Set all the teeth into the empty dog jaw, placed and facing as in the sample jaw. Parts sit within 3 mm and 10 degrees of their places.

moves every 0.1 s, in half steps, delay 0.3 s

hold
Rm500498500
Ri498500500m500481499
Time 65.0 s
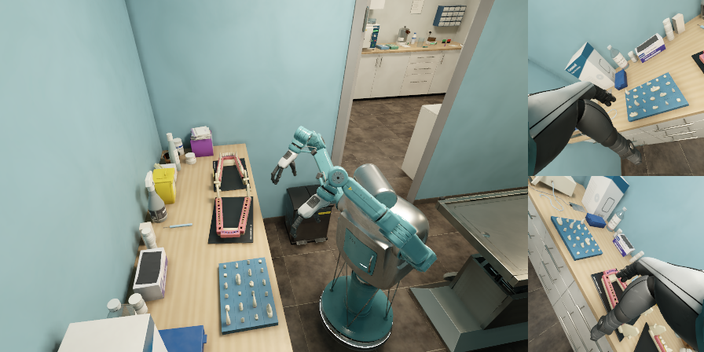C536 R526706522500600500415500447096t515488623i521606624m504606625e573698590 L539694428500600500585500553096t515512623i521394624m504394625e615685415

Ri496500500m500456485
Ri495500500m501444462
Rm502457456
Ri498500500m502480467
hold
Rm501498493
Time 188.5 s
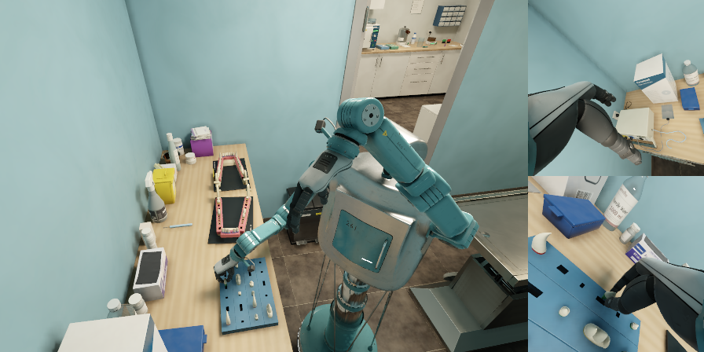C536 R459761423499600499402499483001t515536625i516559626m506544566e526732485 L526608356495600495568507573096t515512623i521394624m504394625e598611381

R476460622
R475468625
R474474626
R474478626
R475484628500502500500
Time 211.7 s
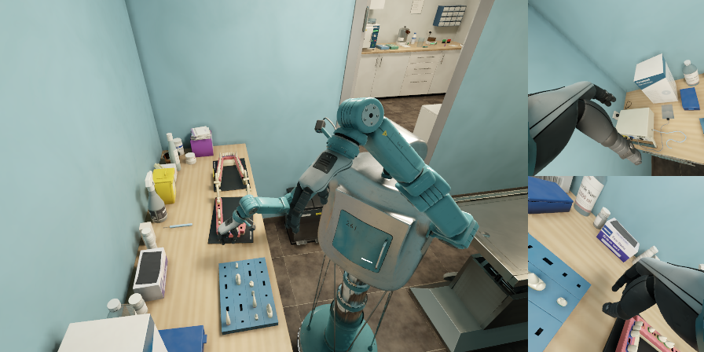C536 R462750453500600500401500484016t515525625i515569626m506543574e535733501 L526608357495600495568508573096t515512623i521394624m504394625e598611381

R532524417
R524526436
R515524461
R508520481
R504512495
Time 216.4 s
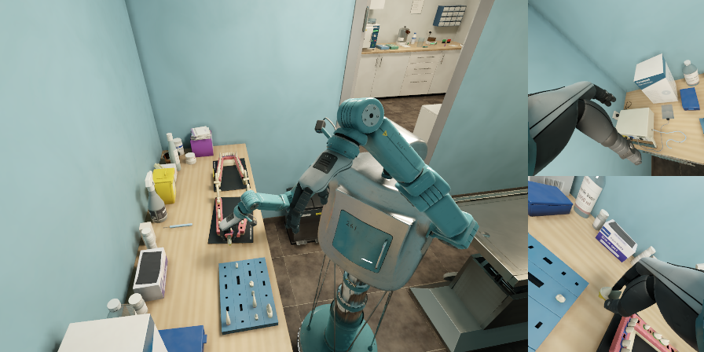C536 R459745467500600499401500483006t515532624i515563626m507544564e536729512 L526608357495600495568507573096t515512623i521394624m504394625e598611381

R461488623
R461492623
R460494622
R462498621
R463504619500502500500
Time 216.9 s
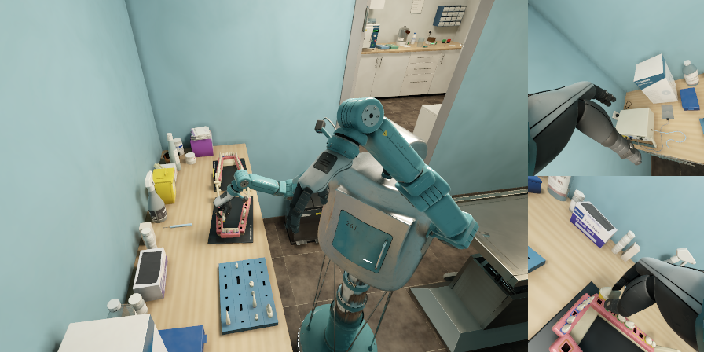C536 R449741500500600500401500484006t515532624i515563626m507544564e535722523 L526608357495600495568507573096t515512623i521394624m504394625e598611381

R466522612
R469540597501502502500
R481560560
R493570520
R500560500
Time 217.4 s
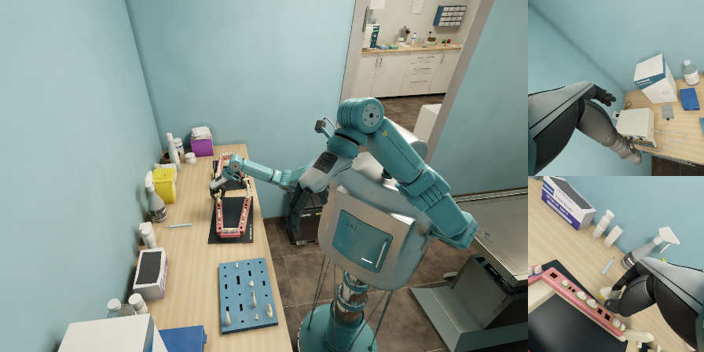C536 R439744531500600499401500485006t515532624i515563626m507544564e530714529 L526608357495600495568508573096t515512623i521394624m504394625e598611381

R500536497
R502516499
hold
hold
hold
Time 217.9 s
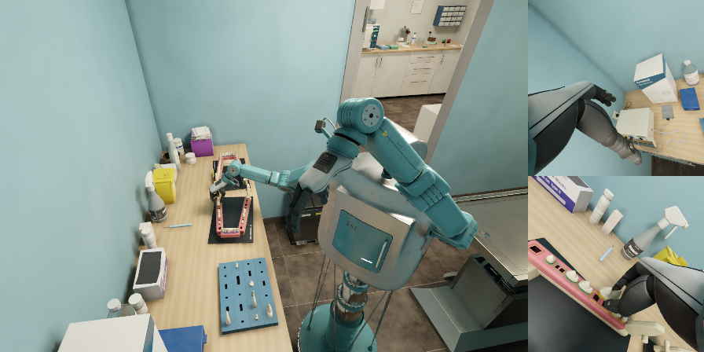C536 R438757536500600500401500485006t515532624i515563626m507544564e530716527 L526608356495600495568508573096t515512623i521394624m504394625e598611381

R499500498
R499502498500498503500
R499502498
hold
R500504500
R500508500
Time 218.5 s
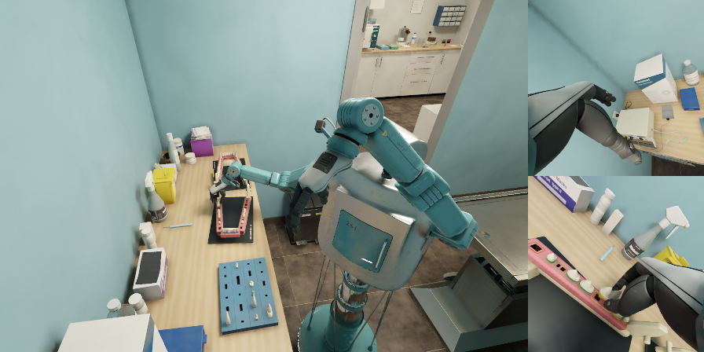C536 R438758536498600500401499484006t515532624i515563626m507544564e531717526 L526608357495600495568508573096t515512623i521394624m504394625e598611381

R500512500
R500512500
R500512500
R500512500
R500512500
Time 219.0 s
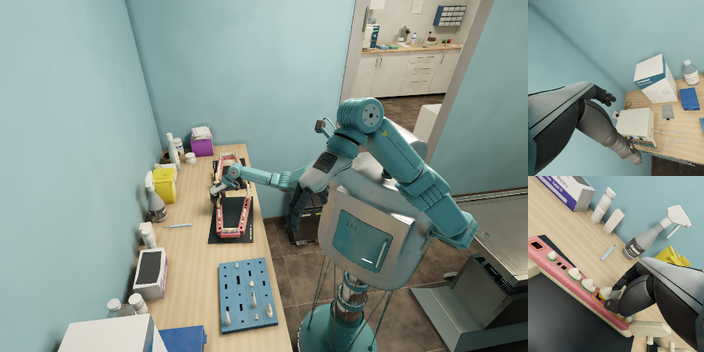C536 R438760536498600500401498484006t515532624i515563626m507544564e531717526 L526608357495600495568508573096t515512623i521394624m504394625e598611381

R500512500
R500510500
R500506500
hold
hold
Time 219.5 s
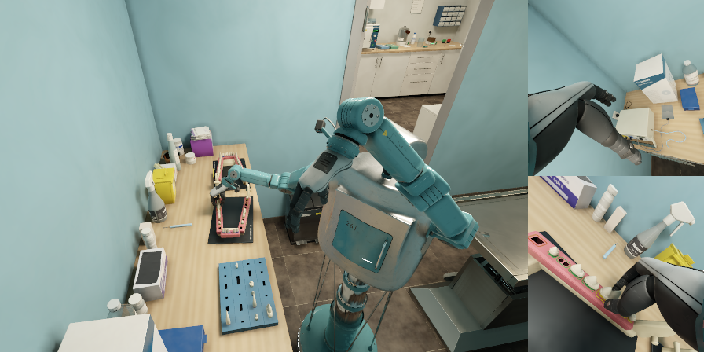C536 R438763536499600500401499484006t515532624i515562626m507544564e531718525 L526608357495600495568508573096t515512623i521394624m504394625e598611381

Rt501507499
R500498500t500503499i500497499
Rt500500499i500501500
R500496500t500499500
R500490500t500498500i500502500
R500478497t500498500i500502500
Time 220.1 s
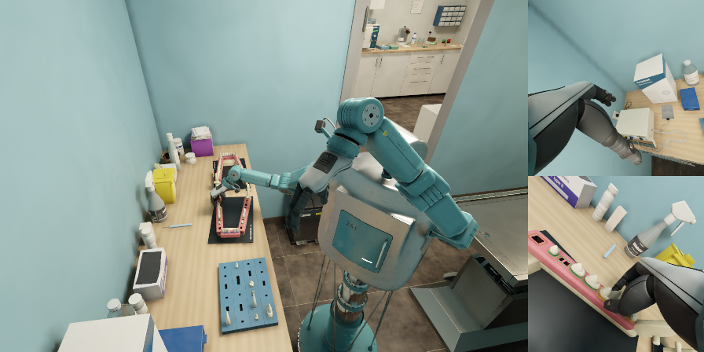C536 R438763536498600500401498484007t515531625i515563626m507544564e531718525 L526608357495600495568508573096t515512623i521394624m504394625e598611381

R507464480501500502500t500496500i500504500
R517456457504500502500t500499500i500501500m500499503
R530458424506500501500m500499507
R540466398507500499500i500498500
R544476387507500499500
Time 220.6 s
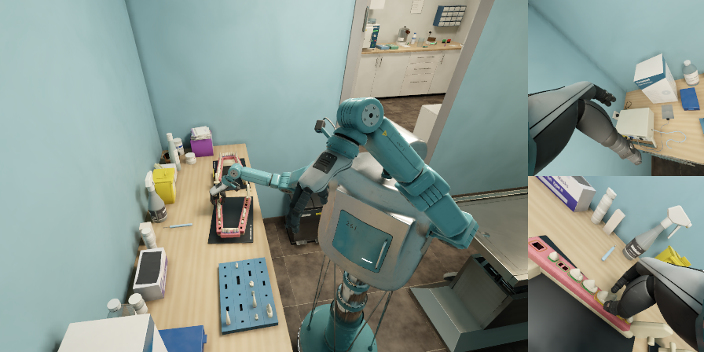C536 R439757533498600501401498485012t515528624i515567626m507544564e533719526 L526608357495600495568508573096t515512623i521394624m504394625e598611381

R545482385507498499500m500500502
R545486382508498501500m500500502
R545490382508500501500m500500502
R545492382507500499500m500500502
R544494383507498499500m499501502
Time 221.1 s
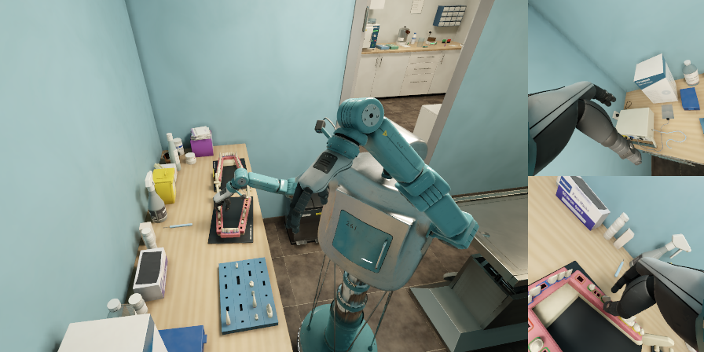C536 R449750506497600508401498484011t515528625i515565626m507543571e541726520 L526608357495600495568507573096t515512623i521394624m504394625e598611381

R544496383507498499500
R545498382507500499500
R545500382507500499500
R544500383508500501500
R545502385508498501500
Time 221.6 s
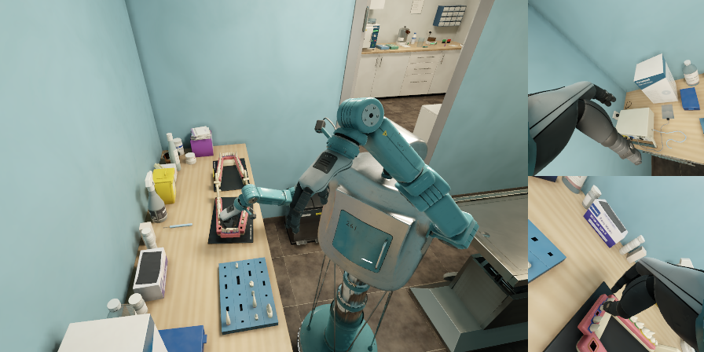C536 R461748475496599516401499484011t515528625i515565626m506543574e539732509 L526608357495600495568508573096t515512623i521394624m504394625e598611381

R546504383507498499500
R545506382507500499500
R545506382508500501500
R545508382508498501500
R545510382507498499500
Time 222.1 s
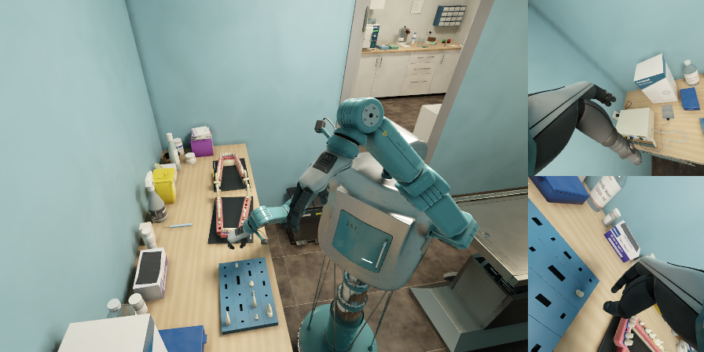C536 R473748444495597523401499483011t515528625i515565626m506543574e535736488 L526608357495600495568508573096t515512623i521394624m504394625e598611381

R545514385507500499500
R544518387506500501500
R538520402506498501500
R530522424506498501500
R517520454
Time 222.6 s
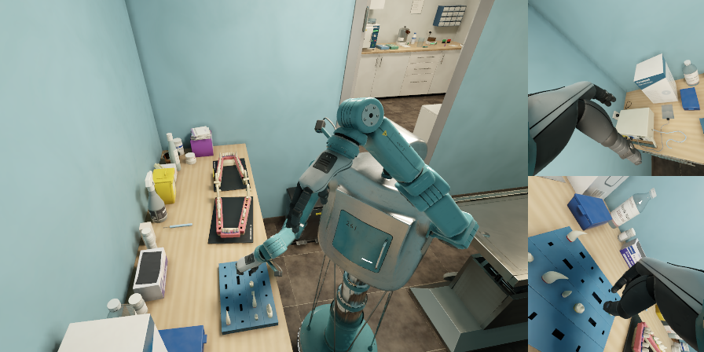C536 R484750416495595530401500483011t515528625i515565626m506543574e535735467 L526608357495600495568508573096t515512623i521394624m504394625e598611381

R509518475
hold
R502504499
hold
hold
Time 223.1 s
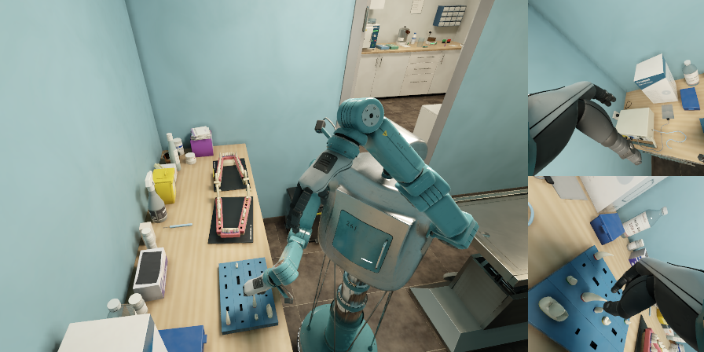C536 R491755398494594534402500483011t515528625i515565626m506543574e539733453 L526608357495600495568508573096t515512623i521394624m504394625e598611381

R498514501
R498526501
R498534501500502500500
R500534500
R500528500
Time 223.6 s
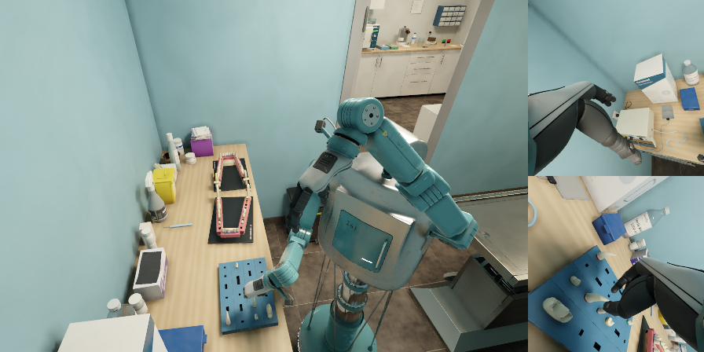C536 R491758399494594534402500483011t515528625i515565626m506543574e539733454 L526608357495600495568508573096t515512623i521394624m504394625e598611381

R500520500
R500510500
R500506500
hold
Rt500506500i500493500
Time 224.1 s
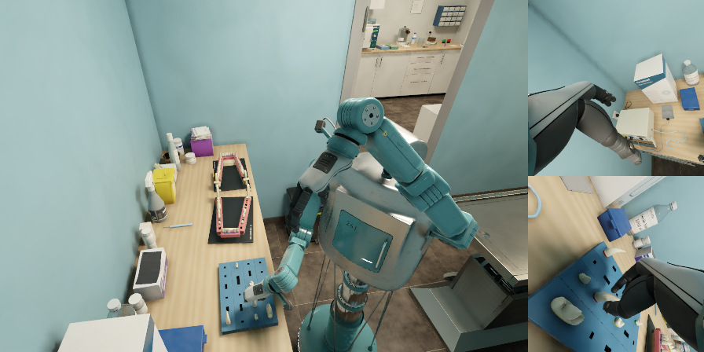C536 R491765399494594534401500483011t515528625i515565626m506543574e541734455 L526608357495600495568508573096t515512623i521394624m504394625e598611381

hold
Ri501492500
Rt500505500i501492500
Rt500505500i501493500
Rt501503499i501495498
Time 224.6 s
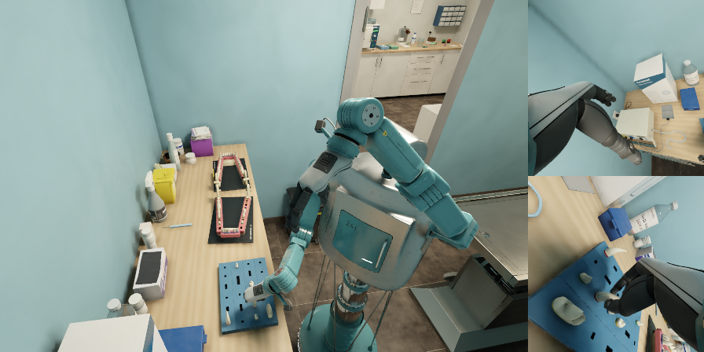C536 R491765399494594534401500483003t515534625i516559626m506544574e541734455 L526608357495600495568508573096t515512623i521394624m504394625e598611381

Rt501505498i501494497m500500497
hold
Ri501496498m501500497
Rm501500497
hold
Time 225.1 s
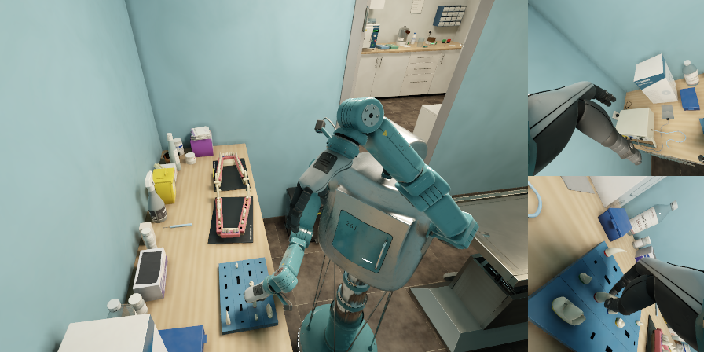C536 R491765399494594534401500483001t515534625i516556626m506544572e541734455 L526608357495600495568508573096t515512623i521394624m504394625e598611381

Rm500500497
hold
R500496500
R500492500
R500478500
R500456500
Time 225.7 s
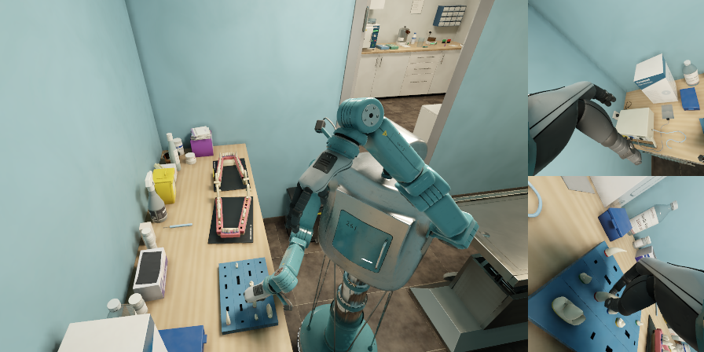C536 R491765399494594534401500483001t515534624i517557626m507544568e541734455 L526608357495600495568508573096t515512623i521394624m504394625e598611381

R496438518
R490428553500504500500
R482432587502508499500
R478446608502510499500e494514550
R475462621502510499500e514518555
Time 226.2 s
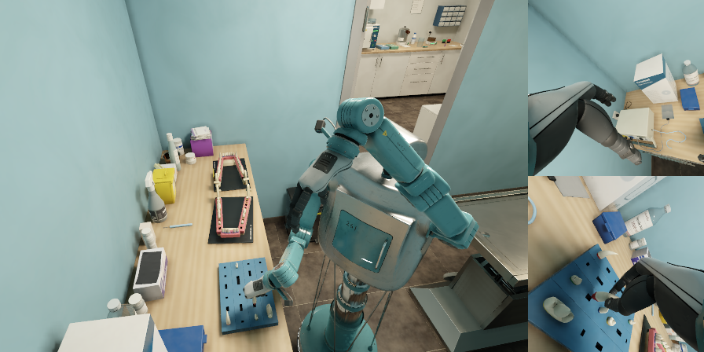C536 R490754401494594533401499484001t515534624i517557626m507544568e538734456 L526608356495600495568507573096t515512623i521394624m504394625e598611381

R475474628502510499500e522518558
R475480628500510500500e516516563
R473486629501512502500
R472492630503512500500
R473496629503510500500
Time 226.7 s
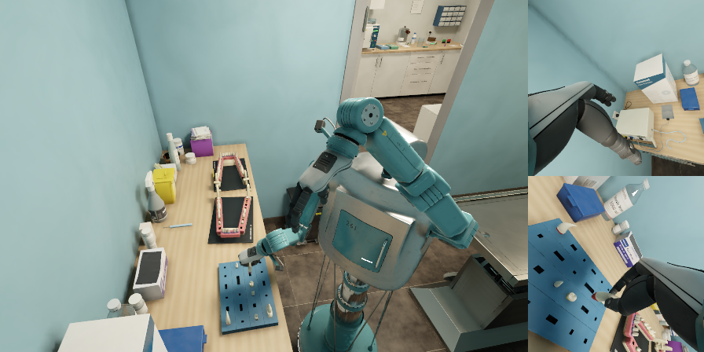C536 R485743431498594533400501492001t515534624i517557626m507544568e541738471 L526608356495600495568507573096t515512623i521394624m504394625e598611381

R475502628502510499500
R475506628500510500500
R475510628501510502500
R474516626503510500500
R478524613502510499500
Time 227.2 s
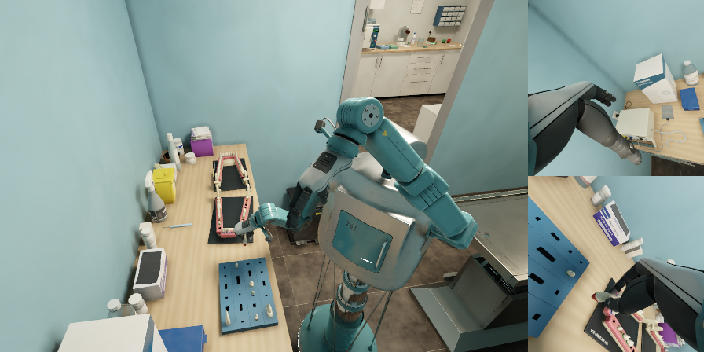C536 R478742466501594533400501502001t515534624i517557626m507544568e544738491 L526608357495600495568508573096t515512623i521394624m504394625e598611382

R482530592500508500500
R488532563501506502500
R493528533e520496520
R497520512
Rt502505499
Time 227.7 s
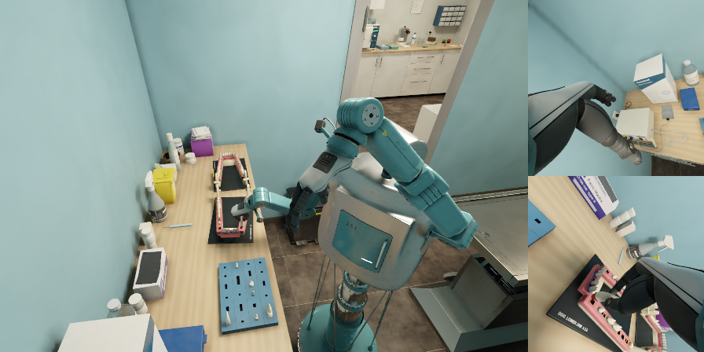C536 R472748495504594533400501510001t515534624i517557626m507544568e551737504 L526608357495600495568507573096t515512623i521394624m504394625e598611382

hold
hold
R502502499
R502506499498498501500
R500508500
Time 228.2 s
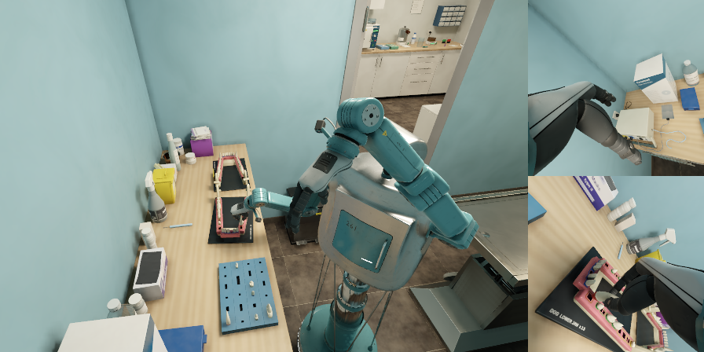C536 R471751497504594534401501510001t516534625i517557626m507544568e553736505 L526608357495600495568507573096t515512623i521394624m504394625e598611382

R500510500
R500512500
R500512500
R500512500
R500512500
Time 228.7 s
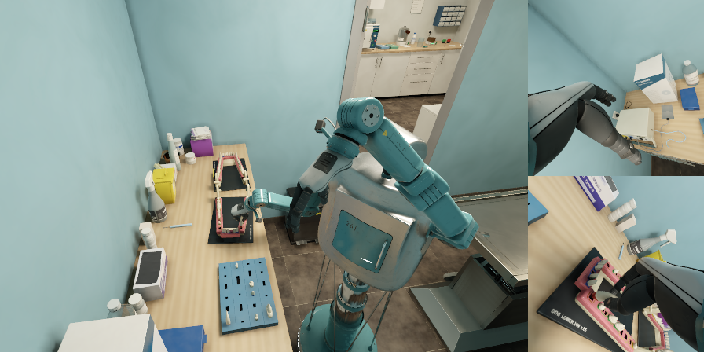C536 R472753497503594533400500510001t516534625i517557626m507544568e555736505 L526608357495600495568508573096t515512623i521394624m504394625e598611382

R500510500
R500510500
R500508500
hold
hold
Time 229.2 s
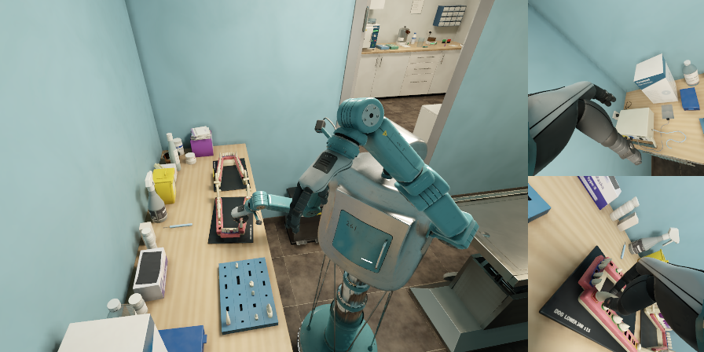C536 R471756497503594534400500509001t516534625i517557626m507544568e556737505 L526608357495600495568508573096t515512623i521394624m504394625e598611382

Rt500505498i500496499
R499498498t500502499i500498499
Rt500499500i500501500
R500496500
R500490500t500498500i500502500
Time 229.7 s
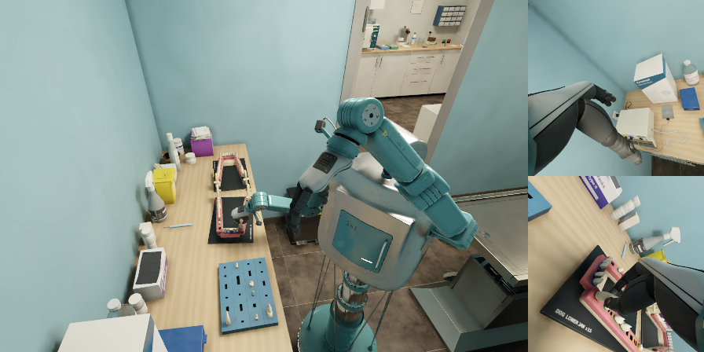C536 R471757497503594534400500509001t516535624i516557626m507544568e556737505 L526608357495600495568508573096t515512623i521394624m504394625e598611382

R502480496500498500500t500497500i500502500
R506470475498484501500t500496500i499504500
R511466449496468501500t500498500m500500502
R519474423492452499500t500498500i499505500m500499503
R523486402488440497500m500500505
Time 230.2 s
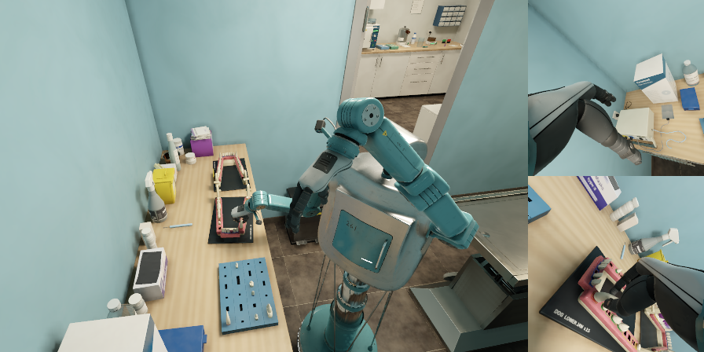C536 R472753496502594533400500508005t516532624i516559626m507544568e555736506 L526608357495600495568508573096t515512623i521394624m504394625e598611382

R525494392486434495500m500499503
R526500389488432494500m500500502
R524504390489432493500m500500502
R523506389488432491500
R521508390488430491500
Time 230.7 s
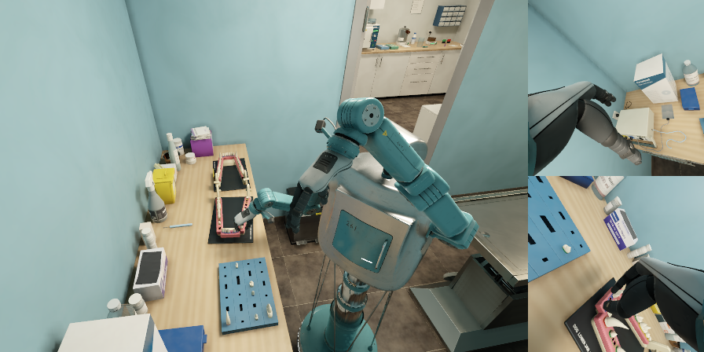C536 R477749473490597523409500459010t516529624i515565626m507543573e555735508 L526608357495600495568508573096t515512623i521394624m504394625e598611382

R521510390489430489500
R521512390492432486500
R520514389493432488500
R519516387495432486500
R518520390495434486500
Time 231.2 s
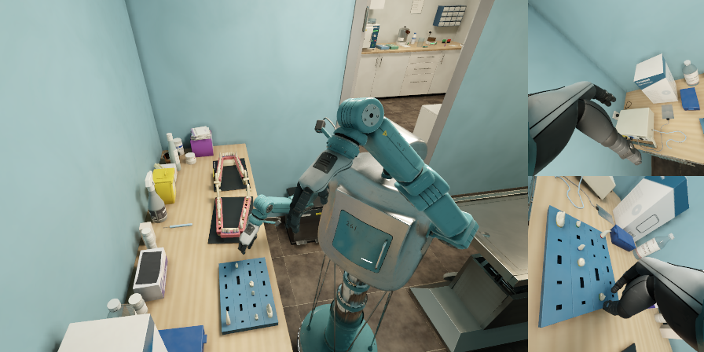C536 R483751443488599507450500413010t516529624i515565626m507543574e541733506 L526608357495600495568508573096t515512623i521394624m504394625e598611382

R516520407497442490500
R513520425498454491500e460492435
R508520451499470493500
R505516471499484496500
R503510488499492498500
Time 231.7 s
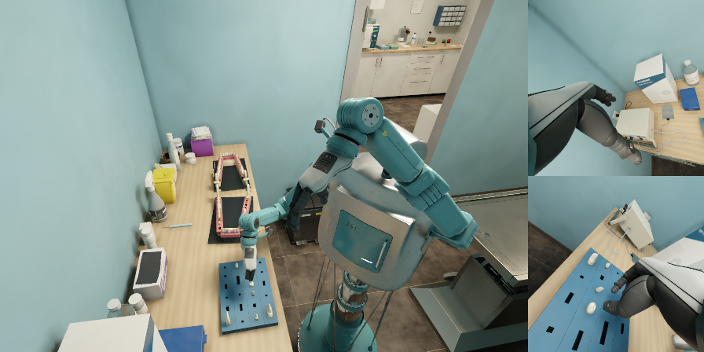C536 R488755416497600500506500400010t516529624i515565626m507543574e524731491 L526608357495600495568508573096t515512623i521394624m504394625e598611381

hold
hold
hold
R498518501
R498538501502502499500
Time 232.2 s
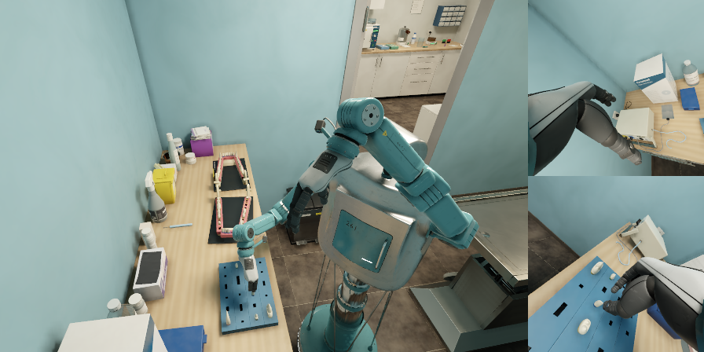C536 R489758410500600499517499402010t516529624i515565626m507543574e523730488 L526608357495600495568508573096t515512623i521394624m504394625e598611381

R498550501
R500550500
R500542500
R500528500
R500514500
